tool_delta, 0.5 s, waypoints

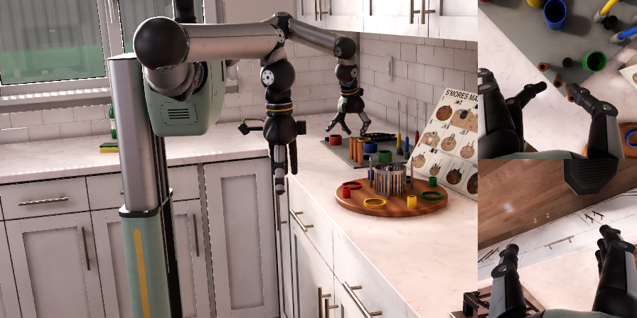R 75 380 1250, 0 100 0, 15 0 99, 126, tips 0 -75 145, 23 74 147, 0 74 147, -23 74 147. L 385 451 1989, 16 96 25, 77 4 -63, 34, tips 0 27 145, 23 -100 132, 0 -25 146, -23 -98 133. Base. Camera 573, -2 26 97, 100 7 0

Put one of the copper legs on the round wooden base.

R500500500t500500500i500500500m500500500r500500500 L492503527500500500501t500499500i500496496m500500500r500495496 B500500500
